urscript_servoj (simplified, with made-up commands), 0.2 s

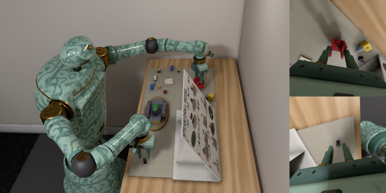R joints 104 44 -95 114 -123 104 -63, 468 -180 65, 0 -1 -100, -98 -18 0, 29. L joints 95 46 -73 60 121 -120 -90, 620 414 88, 0 0 -100, 60 -80 0, 45. Torso joints 233. Base. Camera 835 -980 1152, -29 71 -64, 95 30 -10
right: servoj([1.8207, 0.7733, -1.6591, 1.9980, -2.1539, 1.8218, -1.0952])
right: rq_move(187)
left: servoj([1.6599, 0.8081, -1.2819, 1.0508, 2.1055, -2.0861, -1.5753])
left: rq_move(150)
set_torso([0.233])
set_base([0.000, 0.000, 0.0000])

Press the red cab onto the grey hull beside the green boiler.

right: rq_move(185)
left: servoj([1.6798, 0.8963, -1.3045, 1.3310, 2.2020, -2.1412, -1.4241])
left: rq_move(173)
